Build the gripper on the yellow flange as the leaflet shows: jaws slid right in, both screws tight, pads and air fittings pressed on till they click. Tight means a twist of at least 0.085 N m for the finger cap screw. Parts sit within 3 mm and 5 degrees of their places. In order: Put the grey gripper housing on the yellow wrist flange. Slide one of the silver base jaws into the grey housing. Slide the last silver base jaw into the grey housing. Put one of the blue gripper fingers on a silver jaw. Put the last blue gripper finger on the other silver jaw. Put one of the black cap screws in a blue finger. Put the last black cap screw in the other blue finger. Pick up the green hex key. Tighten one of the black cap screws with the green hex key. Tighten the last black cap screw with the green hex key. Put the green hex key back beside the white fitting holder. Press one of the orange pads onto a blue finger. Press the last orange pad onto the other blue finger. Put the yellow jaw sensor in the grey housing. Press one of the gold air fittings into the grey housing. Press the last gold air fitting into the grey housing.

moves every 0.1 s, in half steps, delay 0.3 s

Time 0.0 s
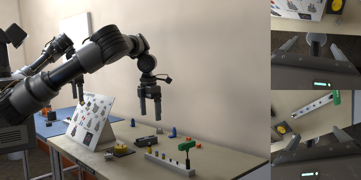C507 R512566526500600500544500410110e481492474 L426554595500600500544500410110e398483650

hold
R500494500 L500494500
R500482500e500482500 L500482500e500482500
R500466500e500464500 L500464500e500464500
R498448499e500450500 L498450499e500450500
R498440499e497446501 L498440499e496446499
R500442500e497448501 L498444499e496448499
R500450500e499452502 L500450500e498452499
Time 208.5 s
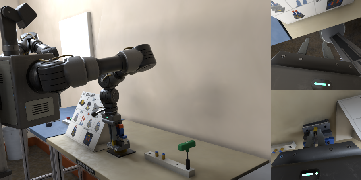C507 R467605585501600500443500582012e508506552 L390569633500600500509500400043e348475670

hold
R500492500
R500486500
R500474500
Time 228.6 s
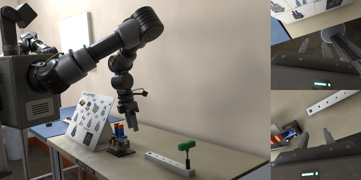C507 R493583550515599507541501409050e513475509 L390569633500600500509500400043e348475670

hold
hold
hold
hold
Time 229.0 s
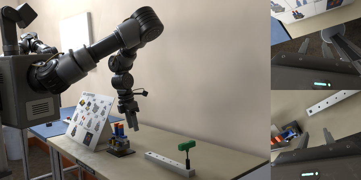C507 R494583550515599507541500409050e512475509 L390569633500600500509500400043e348475670

R500500500
hold
hold
hold
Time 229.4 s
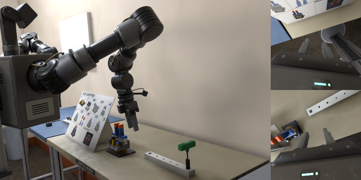C507 R493583550515599507541500409050e512475509 L390569633500600500509500400043e348475670

hold
hold
hold
hold
hold
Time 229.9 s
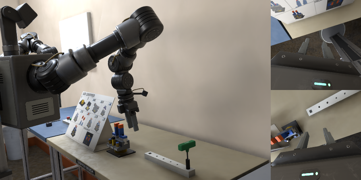C507 R493583550515599507541500409050e512475509 L390569633500600500509500400043e348475670

hold
hold
hold
hold
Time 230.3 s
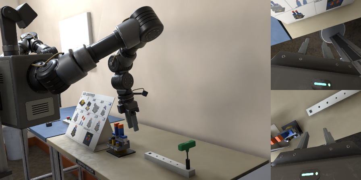C507 R493583550515599507541500409050e512475509 L390569633500600500509500400043e348475670

hold
hold
hold
hold
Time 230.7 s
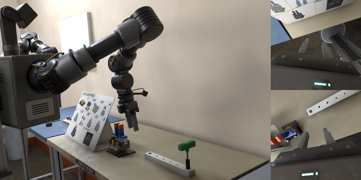C507 R493583550515599507541500409050e512475509 L390569633500600500509500400043e348475670

done
